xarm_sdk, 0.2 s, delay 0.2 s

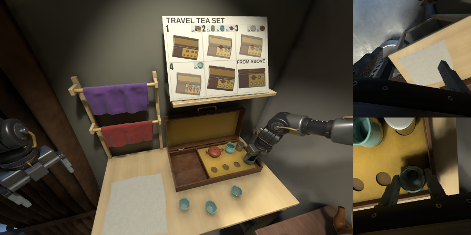R 489 -539 67, 17 0 -99, -2 -100 0, 47. L 447 317 262, 0 0 -100, 75 -66 0, 110. Base. Head -14 35. Camera 135 -22 681, 79 -20 -58, -25 -97 0
right.set_servo_cartesian([489.2, -539.0, 67.3, -179.8, -9.9, -1.4])
right.set_gripper_position(363)
left.set_servo_cartesian([447.5, 317.4, 261.7, -179.9, -0.1, 48.7])
left.set_gripper_position(850)
base.move(0.0, 0.0, 0.0)
head.move(-14.3, 35.4)

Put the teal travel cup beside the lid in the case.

right.set_servo_cartesian([489.7, -537.8, 64.6, -179.8, -9.9, -1.3])
right.set_gripper_position(348)
left.set_servo_cartesian([447.6, 317.5, 261.7, -179.8, -0.2, 48.7])
base.move(0.1, 0.0, 0.0)
